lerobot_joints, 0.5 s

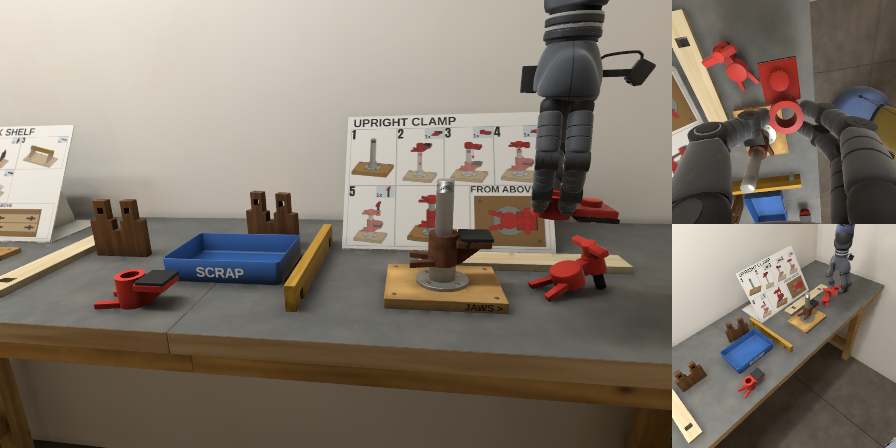R joints 114 38 -123 92 -71 18 -43, 838 -302 185, 0 1 -100, -100 -9 0, 34, tips 0 -28 176, 15 29 178, -15 27 177. Torso joints 747. Base. Camera 241 -303 311, 85 45 -29, 46 -89 -3
{"j1.pos": 114.0, "j2.pos": 37.7, "j3.pos": -123.2, "j4.pos": 92.5, "j5.pos": -71.0, "j6.pos": 18.1, "j7.pos": -42.6, "grip.pos": 22, "thumb_x.pos": 0.0, "thumb_y.pos": -28.1, "thumb_z.pos": 175.6, "index_x.pos": 15.2, "index_y.pos": 28.7, "index_z.pos": 178.0, "middle_x.pos": -15.2, "middle_y.pos": 27.3, "middle_z.pos": 177.5, "t1.pos": 747.4, "forward.pos": 0.0, "left.pos": 0.0, "turn_left.pos": 0.0}

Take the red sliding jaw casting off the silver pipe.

{"j1.pos": 107.4, "j2.pos": 40.2, "j3.pos": -125.7, "j4.pos": 92.3, "j5.pos": -65.1, "j6.pos": 12.4, "j7.pos": -44.7, "grip.pos": 12, "thumb_x.pos": 0.0, "thumb_y.pos": 0.4, "thumb_z.pos": 163.0, "index_x.pos": 15.2, "index_y.pos": 4.4, "index_z.pos": 169.6, "middle_x.pos": -15.2, "middle_y.pos": 5.0, "middle_z.pos": 170.0, "t1.pos": 747.7, "forward.pos": 0.0, "left.pos": 0.0, "turn_left.pos": 0.0}
